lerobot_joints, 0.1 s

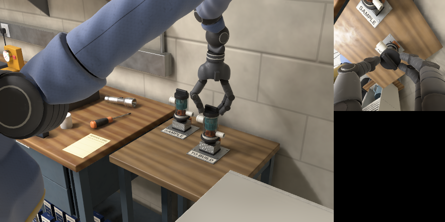R joints -19 130 -1 112 -51 27 -157, 615 -597 183, 2 5 -100, 26 -96 -4, 48, tips 0 -35 176, 15 36 178, -15 36 178. Torso joints 675. Camera -562 -653 726, 89 16 -43, 17 -98 -2
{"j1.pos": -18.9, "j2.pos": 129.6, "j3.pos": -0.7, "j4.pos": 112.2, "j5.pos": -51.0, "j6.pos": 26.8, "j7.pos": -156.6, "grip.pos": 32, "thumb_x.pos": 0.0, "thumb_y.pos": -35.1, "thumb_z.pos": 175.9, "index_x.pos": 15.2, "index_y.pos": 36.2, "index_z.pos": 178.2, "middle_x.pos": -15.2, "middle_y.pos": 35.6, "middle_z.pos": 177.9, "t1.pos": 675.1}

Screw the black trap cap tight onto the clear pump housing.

{"j1.pos": -18.4, "j2.pos": 129.7, "j3.pos": -0.9, "j4.pos": 112.5, "j5.pos": -51.2, "j6.pos": 26.9, "j7.pos": -156.6, "grip.pos": 22, "thumb_x.pos": 0.0, "thumb_y.pos": -21.8, "thumb_z.pos": 173.1, "index_x.pos": 15.2, "index_y.pos": 23.5, "index_z.pos": 175.7, "middle_x.pos": -15.2, "middle_y.pos": 25.1, "middle_z.pos": 175.3, "t1.pos": 674.8}
